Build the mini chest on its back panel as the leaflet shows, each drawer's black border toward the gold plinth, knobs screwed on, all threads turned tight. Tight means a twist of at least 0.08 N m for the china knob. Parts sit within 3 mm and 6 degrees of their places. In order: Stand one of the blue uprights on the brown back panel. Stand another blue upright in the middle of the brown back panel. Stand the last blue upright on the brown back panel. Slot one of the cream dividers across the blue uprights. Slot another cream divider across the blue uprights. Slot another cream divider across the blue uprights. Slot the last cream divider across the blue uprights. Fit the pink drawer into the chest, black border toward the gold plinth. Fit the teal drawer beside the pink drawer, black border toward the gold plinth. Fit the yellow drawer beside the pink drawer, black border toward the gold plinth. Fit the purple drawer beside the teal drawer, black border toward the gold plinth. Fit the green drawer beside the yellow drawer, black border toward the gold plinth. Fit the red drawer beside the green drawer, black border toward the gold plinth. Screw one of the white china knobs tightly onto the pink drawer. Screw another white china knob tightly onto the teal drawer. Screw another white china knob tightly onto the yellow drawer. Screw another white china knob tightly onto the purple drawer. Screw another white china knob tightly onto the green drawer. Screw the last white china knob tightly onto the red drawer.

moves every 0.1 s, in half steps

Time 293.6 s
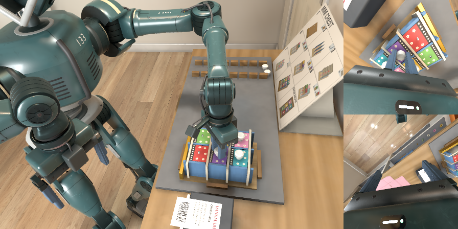C544 R442618327499600500560500580110e376576293 L518656370500600500473500596023e518590444

L500502498500618498500
L500502498498618500500
L500502500498618500500
L500502498498618500500
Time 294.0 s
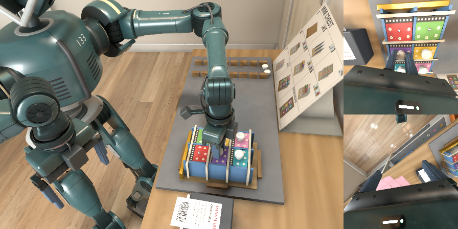C544 R442618327499600500560500580110e376576293 L518656370500600500558500581023e518591444

L500502498498618500500
L500502498498618500500e500498500
L500502498498592500510
L500502498498544500508
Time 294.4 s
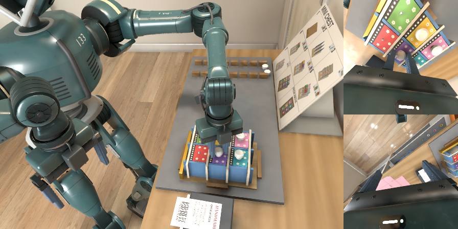C544 R442618327499600500560500580110e376576293 L518656370500600500597500525028e518591444

L500500500500512500500
hold
L500500500500472500500
L500500500500426500500
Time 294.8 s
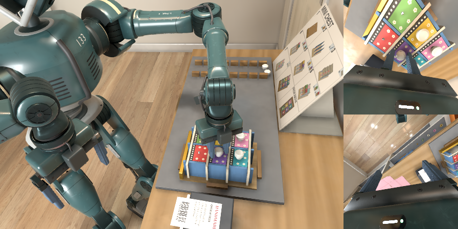C544 R442618327499600500560500580110e376576293 L518656370500600500594500534031e518592444

L500500500500394500500
L500500500500384500500
L500500500500382502500
L500500500500382502500
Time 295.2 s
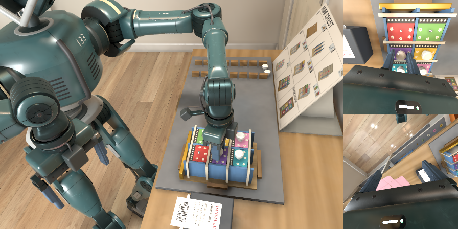C544 R442618327499600500560500580110e376576293 L518656370499600500534500594031e518592444

L500500500500382500500e500494498
L500500500500382500500
L500500500500382502500
L500502500500382502500
